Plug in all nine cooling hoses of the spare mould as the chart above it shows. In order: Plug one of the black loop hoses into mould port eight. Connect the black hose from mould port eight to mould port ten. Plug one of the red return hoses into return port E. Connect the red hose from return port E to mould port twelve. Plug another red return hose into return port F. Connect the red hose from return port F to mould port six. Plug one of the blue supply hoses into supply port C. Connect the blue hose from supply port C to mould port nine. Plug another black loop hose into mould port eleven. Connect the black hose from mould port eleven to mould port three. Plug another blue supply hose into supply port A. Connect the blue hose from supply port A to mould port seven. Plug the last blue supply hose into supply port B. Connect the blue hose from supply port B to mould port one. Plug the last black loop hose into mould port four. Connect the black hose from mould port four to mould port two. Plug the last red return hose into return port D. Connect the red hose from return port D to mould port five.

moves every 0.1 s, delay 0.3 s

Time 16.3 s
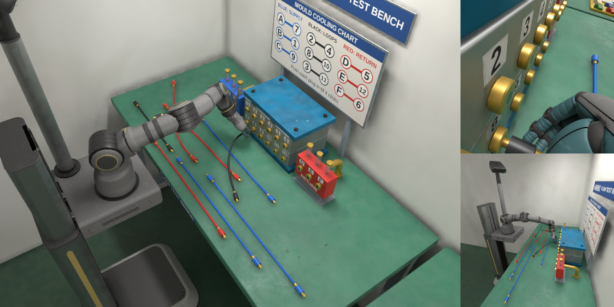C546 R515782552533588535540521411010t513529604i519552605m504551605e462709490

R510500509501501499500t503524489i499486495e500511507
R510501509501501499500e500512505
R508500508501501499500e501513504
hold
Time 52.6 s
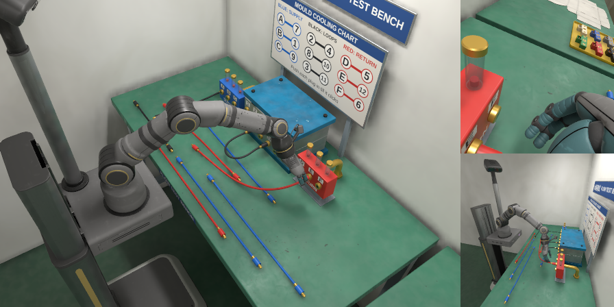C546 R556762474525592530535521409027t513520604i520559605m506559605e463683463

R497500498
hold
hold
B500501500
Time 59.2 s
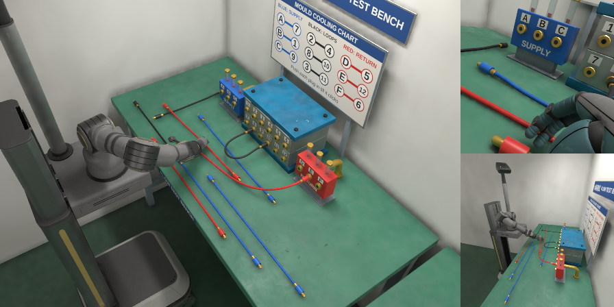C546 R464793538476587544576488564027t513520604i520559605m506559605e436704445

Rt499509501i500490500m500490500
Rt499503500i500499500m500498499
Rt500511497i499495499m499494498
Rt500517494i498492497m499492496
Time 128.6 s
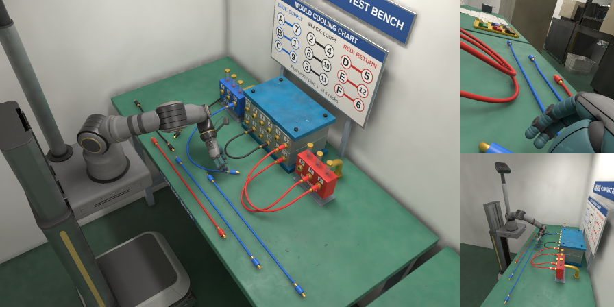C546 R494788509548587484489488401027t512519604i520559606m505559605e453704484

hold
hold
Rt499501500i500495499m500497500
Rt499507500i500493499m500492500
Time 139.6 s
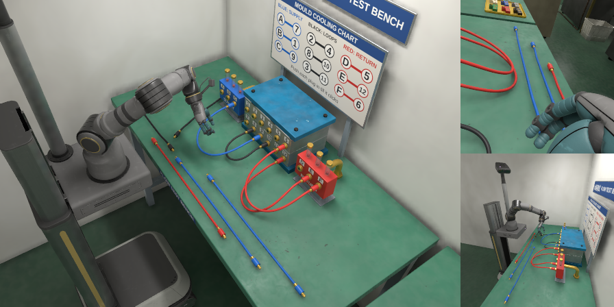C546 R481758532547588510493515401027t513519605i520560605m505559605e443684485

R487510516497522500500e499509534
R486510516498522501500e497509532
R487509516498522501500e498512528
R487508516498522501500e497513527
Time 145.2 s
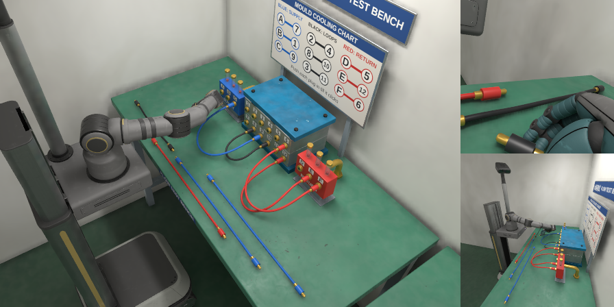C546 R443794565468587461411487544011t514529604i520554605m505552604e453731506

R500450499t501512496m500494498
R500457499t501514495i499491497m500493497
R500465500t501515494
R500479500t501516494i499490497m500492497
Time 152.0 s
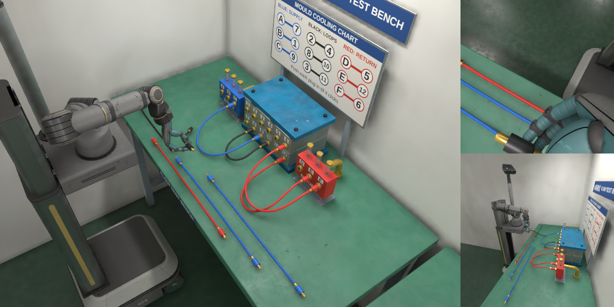C546 R460750501583555502449578463011t514528604i520553605m506551605e380690457

R534509502494480504500t501513496i499493498
R535510507492481506500t502514495i498492498m500493497
R536511510490481506500t502516494i498491497
R536511511490481505500t502517493m500492496
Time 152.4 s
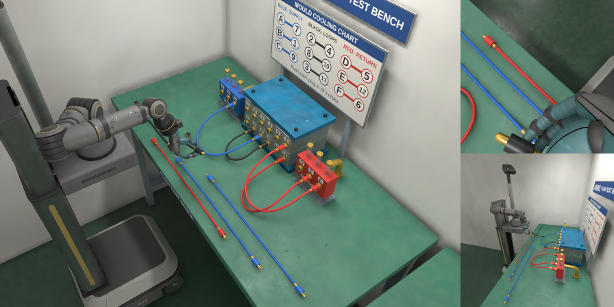C546 R470751494581552528465581453011t514528604i520553605m505551605e374699452

R536511512489481505500t502517494i499490497
R536511513488482504500e543503514
R536511514488482504500
R535512514487482503500
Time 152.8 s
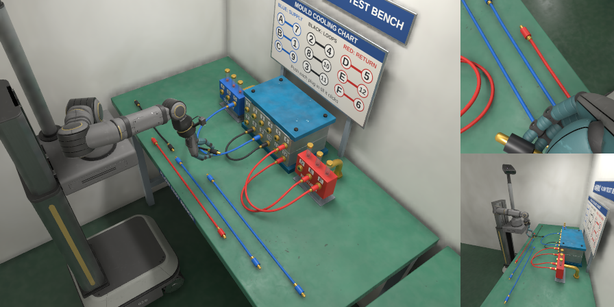C546 R482755498569561539472572436011t514529604i520553605m505551605e389699454

R535512515487482503500
R535511515487483502500
R536511515487483501500
R535512515486483500500
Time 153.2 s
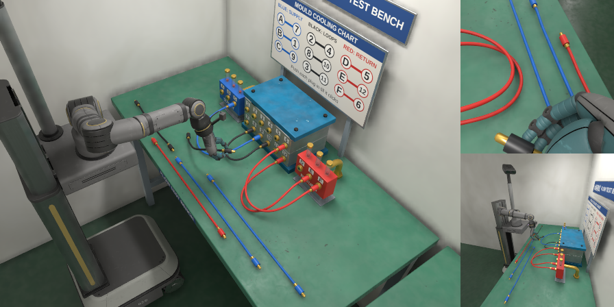C546 R495760503556571544486560421011t514529604i520553605m506551605e404700460

R535512515486482499500e530510525
R535512516486482498500e528513525
R534512515487483498500
R530510514489485498500
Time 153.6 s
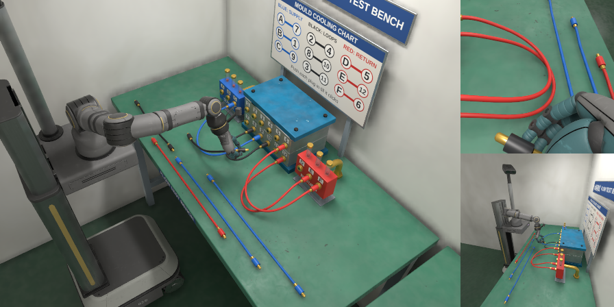C546 R507764508545579542503546411011t514529604i521553605m506551605e417702468

R527509512491487497500
R529515513491486497500
R531524515490485496500
R527531514492487497500
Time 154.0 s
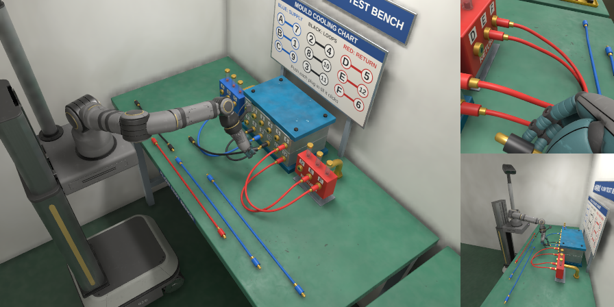C546 R518768512538584539521533408011t514529604i521553605m506551605e426706477

R519533511496491498500
R510523506
hold
R501502500500500499500t501514495i498491497m499494498
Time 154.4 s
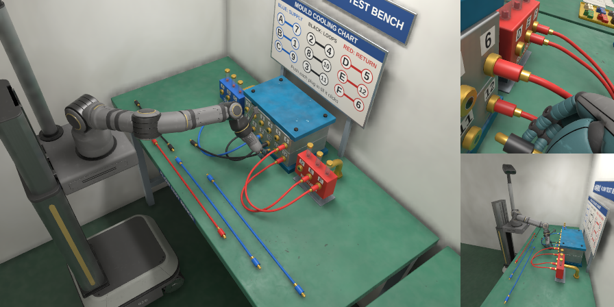C546 R529778517534587535539521410011t514529604i520553605m506551605e433712486

R500500500t500511496i498493497m500495498
hold
Rm500495498
Ri499493498
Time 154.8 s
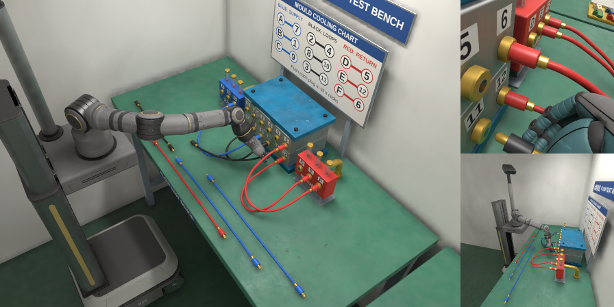C546 R530782518534587536541521411011t514529604i520553605m505551605e435716488

hold
R500499501
hold
hold
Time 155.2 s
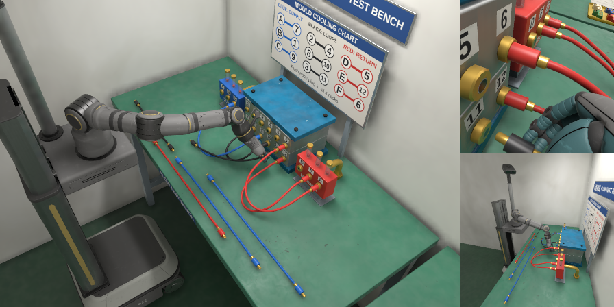C546 R530782518534587536541521411011t514528604i520553605m505551605e435716488

hold
R503500500498496503500
R505500500497492505500
R505500500497493505500
R502499500
hold
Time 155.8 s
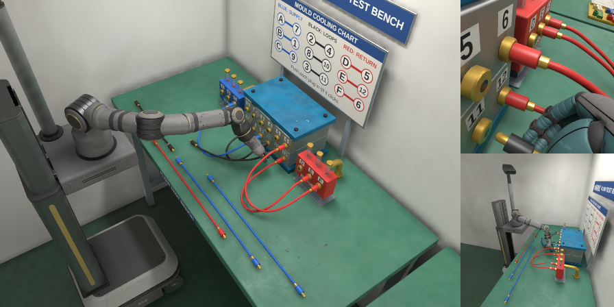C546 R531782518533588536542520412011t514528604i520553605m505551605e435716489

hold
hold
R502500501
R503499501500499500500
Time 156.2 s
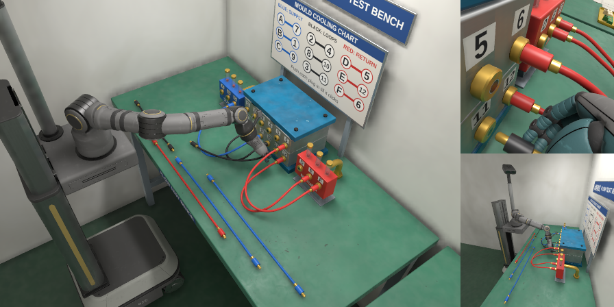C546 R532782518526590535547520414011t514528604i520553605m505551605e436717490

R504499502
R504499502
R505500504
R505500504500501500500
hold
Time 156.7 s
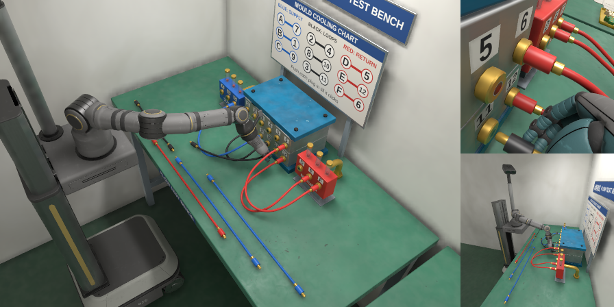C546 R532782518526590536547520414011t514528604i520553605m505551605e436718491

R502500502
Rt501514495m500494497
Rt501516494i499492497m500493497
Rt502517494i498491497m500492497
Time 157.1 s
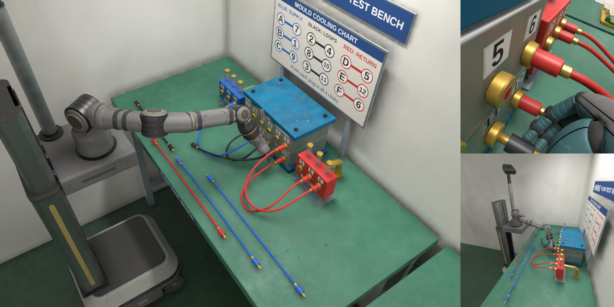C546 R534782519526590535547520414011t514528604i520553605m505551605e437719494

R501499502t502520492i498489496m500491496
R502499503t503523490i498487496m499489495
R504499505500501499500t503524489
R505500507
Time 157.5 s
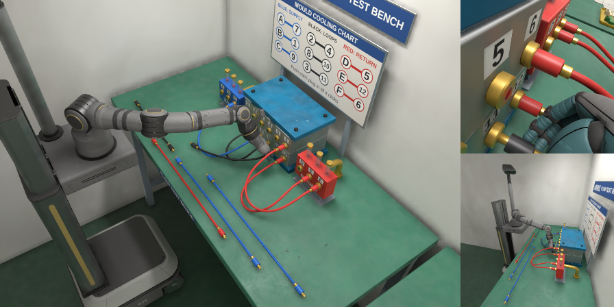C546 R534782519526590535546520414011t514528604i520552605m505551605e437719494

R506500508501501500500i498487495m500489494
R507501508501501500500
R507500509
R508501511500500499500
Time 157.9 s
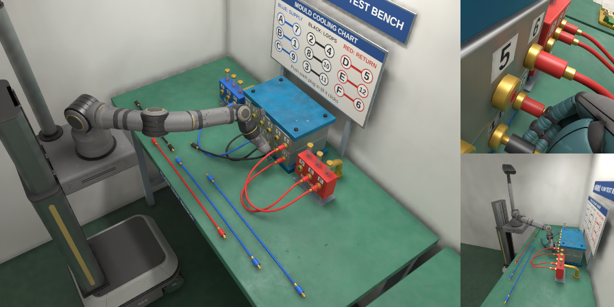C546 R535782520527590535545520413010t513529604i520553605m504551605e437719495

R509501512500500499500
R509501513500500500500
R507500511501500500500
R507501511501500499500
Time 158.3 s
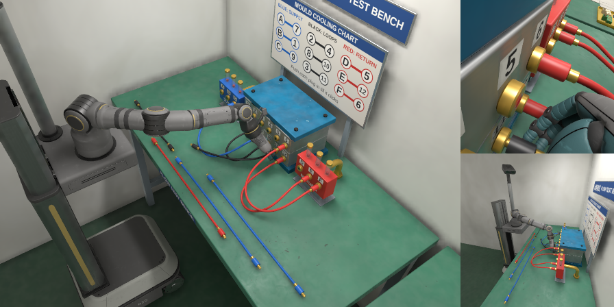C546 R536782521528590534544520412010t512530603i520552605m505552604e438720498

hold
hold
hold
R503500504501499499500
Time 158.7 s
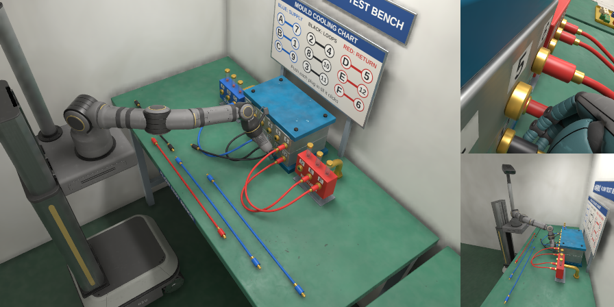C546 R537782521528590533542520411010t511530603i519553605m504553604e439721501

R499500499501500500500
R498500498
R499500498t503517493i499491497m500490496
R499499499t500506498i499497499m500497499
Rt499500500i500501500m499501500
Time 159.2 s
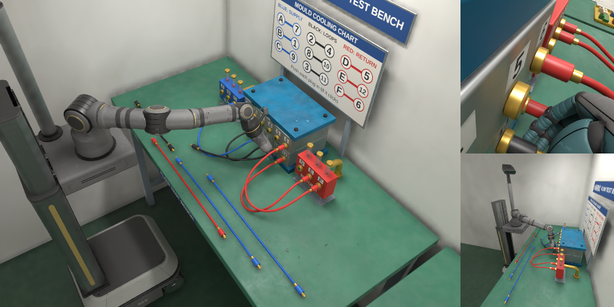C546 R536782521528590534541520411010t511530603i520552605m505552604e439721500

Rt499499500i499501500m499502500
Rt499499500i500502500m500502500
Rt499498500i500502500m500502500
R500500500t500494500i500505500m500505500
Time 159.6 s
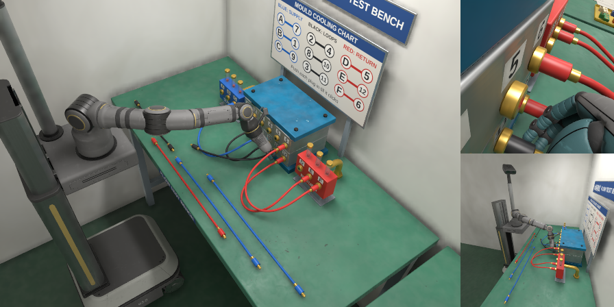C546 R536782521528590534542521411012t512528604i520553605m505553605e438720498

Rt500492500i500504500m500504500
Rt501494500m501503500
hold
R499498499
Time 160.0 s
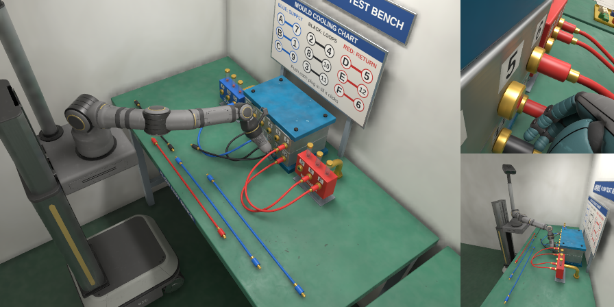C546 R536782521528590534542521411018t511525604i520556605m504556605e438720498

R496487495
R492474491e494485482
R486462486e489477473
R480457482
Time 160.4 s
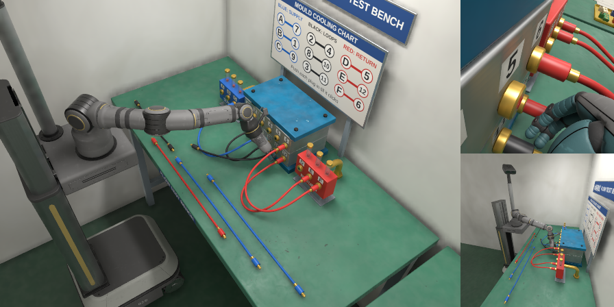C546 R536782521528590534542521411026t512520604i520559605m505559605e438720498

R474456479
R470458478
R471465480
R476473484
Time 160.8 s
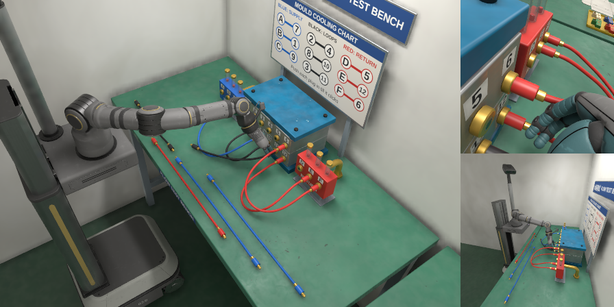C546 R532771516528590534542521411026t512520604i520559605m505559605e435713490

R485484491
R493493496
hold
hold
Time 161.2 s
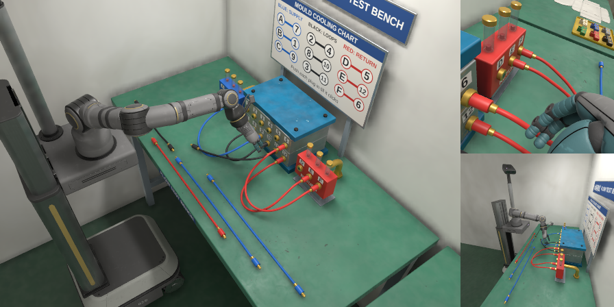C546 R522758509529590534542520411027t512520604i520559605m505559605e426702479

R500500500499500500500
B500493500
B500479500
B500464500
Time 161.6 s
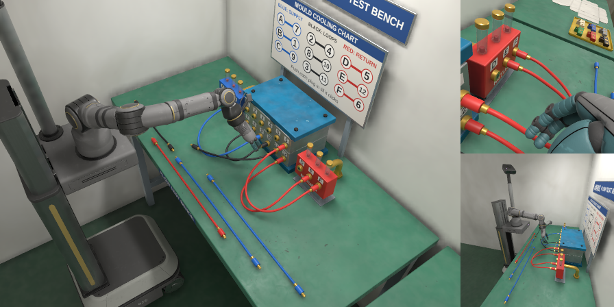C546 R520756508528590534542521411027t512520604i520559605m505559605e425701478

B500453500
B500449500
B500452500
B500462500
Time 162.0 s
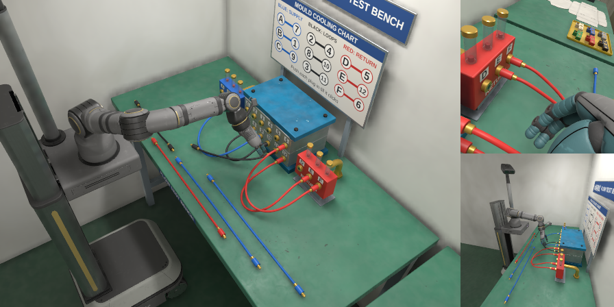C546 R524756502528590533542519411027t512520604i520559605m505559605e429700471

B500476500
hold
hold
hold
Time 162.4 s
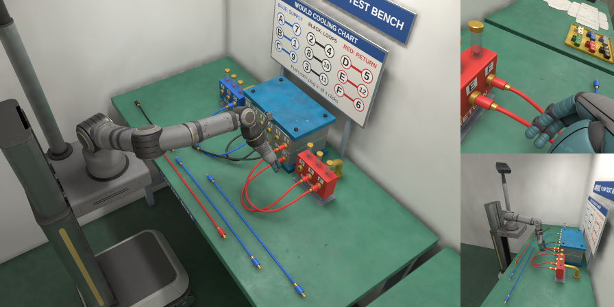C546 R536756482528590533542520411027t512520604i520559605m505559605e440700454

hold
hold
hold
R500499501
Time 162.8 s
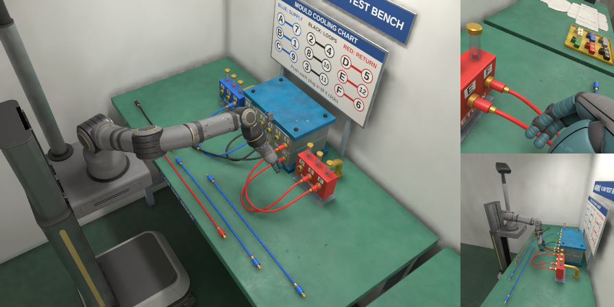C546 R536756482528590533542520411027t512520604i520559605m505559605e441700452

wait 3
R491500507499495500500
R481500515498489499500
R473501521498483499500
R470502524497479498500
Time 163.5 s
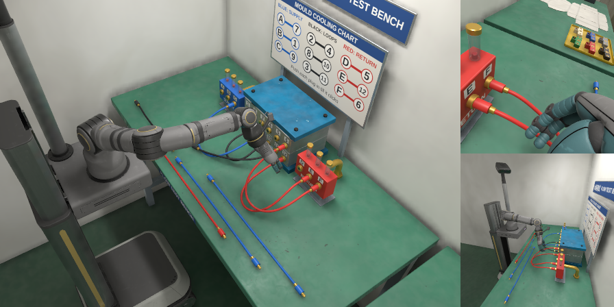C546 R536756482528590533542520411027t512520604i520559605m505559605e441700452

R470503524497478498500
R471504523497478498500e484496485
R473505522498478499500
R474505521498477499500
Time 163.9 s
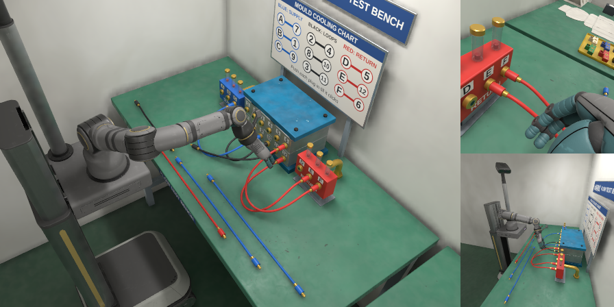C546 R528756489523591535557517420027t512520604i520559605m505559605e436697448

R475506521498477498500
R475506520498477497500
R475506520498478497500
R475507520498478497500e489505489
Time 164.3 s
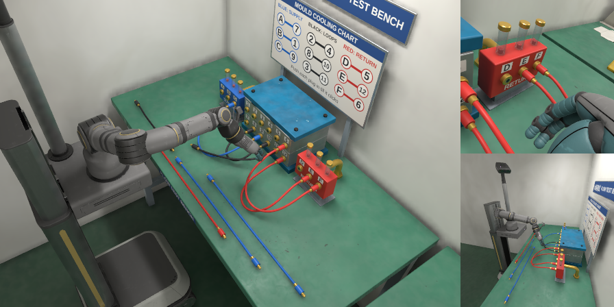C546 R518758497515591537578512438027t512520604i520559605m505559605e431696443

R475507521499478498500
R475507521499477497500
R475507520499477497500
R475508520500478497500
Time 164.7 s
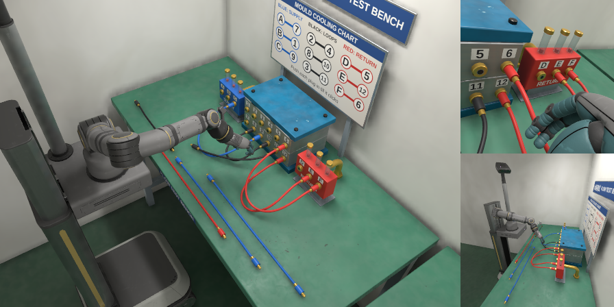C546 R508760505508592538592507462027t512520604i520559605m505559605e426696440

R476509520500478497500e495507493
R476509520500478497500e496508493
R476509520500477497500e497508494
R476510520500477497500
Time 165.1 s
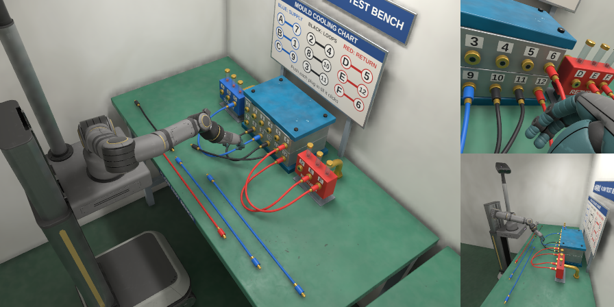C546 R499763512501592538599503489027t512520604i520559605m505559605e423697437

R476511520501478497500
R475511520501478497500
R475512521501478497500
R475514521502477497500e506508500
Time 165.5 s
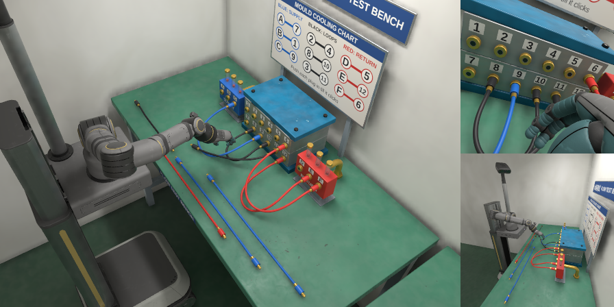C546 R490766519495593537598499518027t512520604i520559605m505559605e422700435

R476517521502477497500e509512501
R476520520502478497500
R475525520502478497500
R476528520502478497500
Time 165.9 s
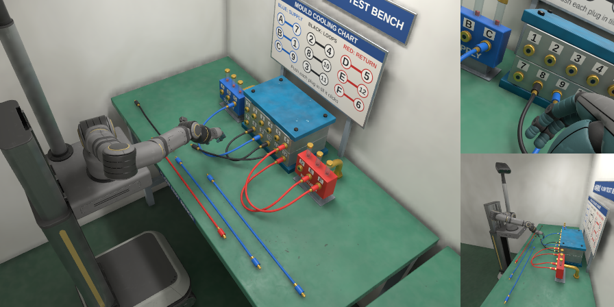C546 R481770526489593536591495541027t512520604i520559605m505559605e423701435

R478527518502481498500
R483523515501485499500
R489515509501490499500
hold
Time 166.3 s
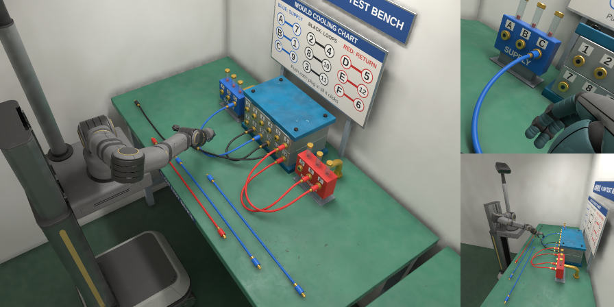C546 R471779534482592534574490567027t512520604i520559605m505559605e428707436

hold
hold
hold
hold
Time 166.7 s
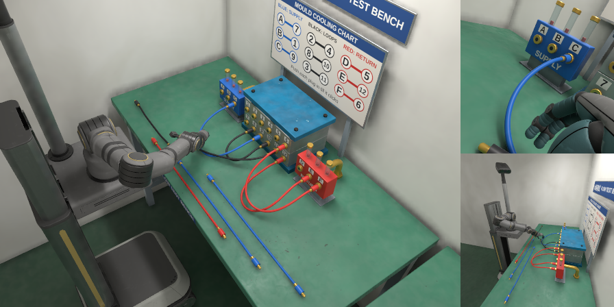C546 R466786538479592532563488577027t512520604i520559605m505559605e431713437

hold
R501500500
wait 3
R498507502501500502500t501501500
R495513504t501506500i500497500m500498500e505509503
R493516507501501502500t500501500i500498500e507507504
R493514507500500501500t500503500i500498500e508503506
R492509501500497501500t501510498i499495499m500495499e503503503
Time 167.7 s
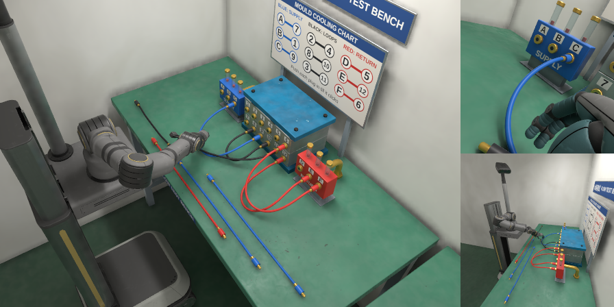C546 R466786538479592532563488577027t512520604i520559605m505559605e431713437

R491506495500493501500t500502500i500499500m500499500e488531487
R493504492500492500500t500497500i500501500e475559480
R497506496t499494502m500502501e479554485
R501508499t500496501e490532496
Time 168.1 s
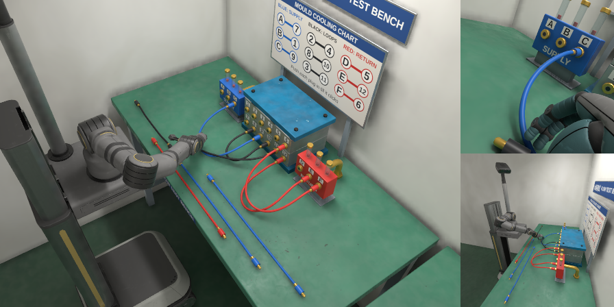C546 R464791540476591533562488577019t513525604i520556605m505556605e434715439

R501507501500499500500e498511500
hold
hold
Rt500505500i500496500m500496500
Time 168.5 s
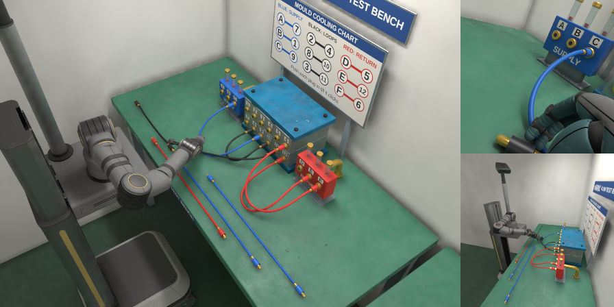C546 R462793538474591532557488581021t513523604i520557605m505556605e427732434

Rt500506500
Ri500496500m500496500
Rt500505500i500496500m500495500
Rt500503499i500499500m500499500
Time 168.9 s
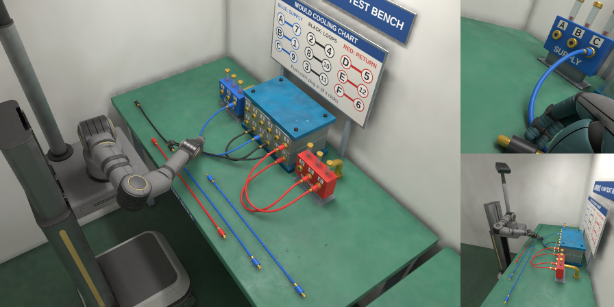C546 R462794538474591532556487582021t513523605i520556605m506556605e427733434

Rt501511497i499495499m499495498
Rt501519493i499491497m499491496
Rt502521493i499489497m499489496
hold
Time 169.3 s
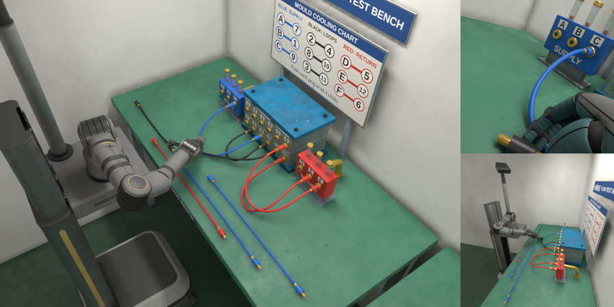C546 R462794538474591532556488582014t513526605i520553606m506554606e427733434

hold
Rt502520492
hold
hold
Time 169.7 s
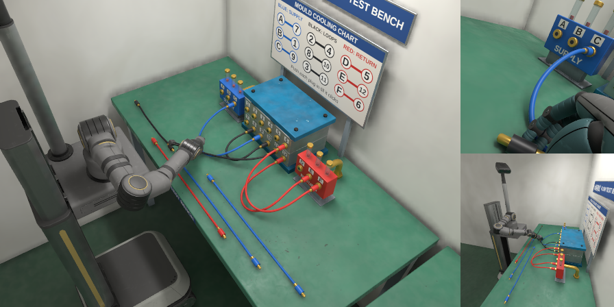C546 R462794538474591532556488582012t513528604i520553606m505553605e427733434

R501491500499502501500
R501481500499505501500
R504470500499511501500t501517494i498490497e497480496
R507467500498516501500t501514495i498491497m500492497e496481496
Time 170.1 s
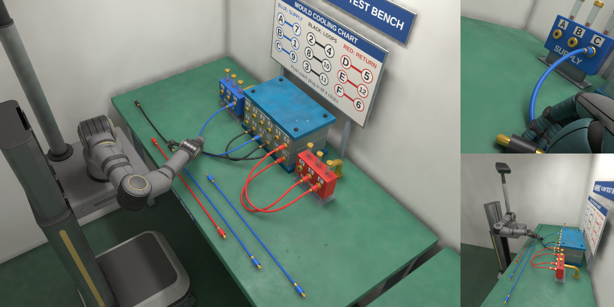C546 R462794538474591532556488582011t513529604i521553606m505553605e427733434

R512471500498519502500
R516477499498521502500t501516494
R518483499498522502500t501518493i498490497m500491496
R519485499498523502500t501515495i498492498m500493497e503506502
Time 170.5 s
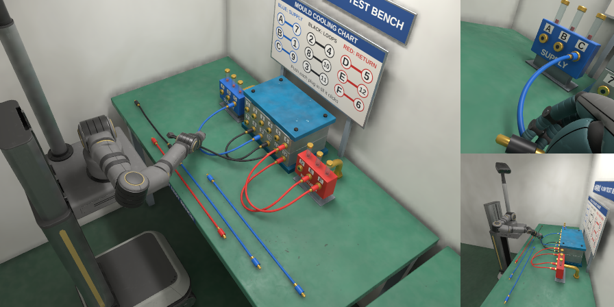C546 R463786538477592533566490575011t513529605i521553606m505552606e426727433

R519487499498523503500e506510505
R519488499498523503500
R519488499498523503500i498491497m499492497
R519487499499523503500t502517493m499491496
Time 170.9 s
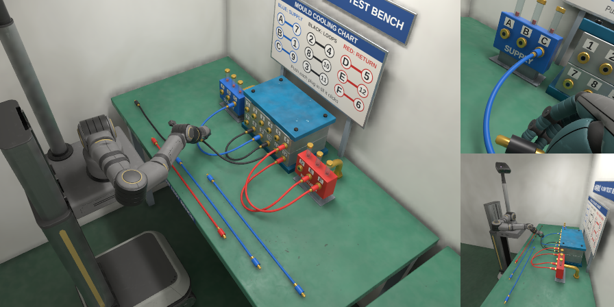C546 R469778537483592536583494555011t513529605i521553606m505552606e427726433

R519487499499523503500t501515495i498492497m500492497e514501511
R519488499499523503500m500493497e515501512
R519488499499523503500e517501516
R519488499499523503500
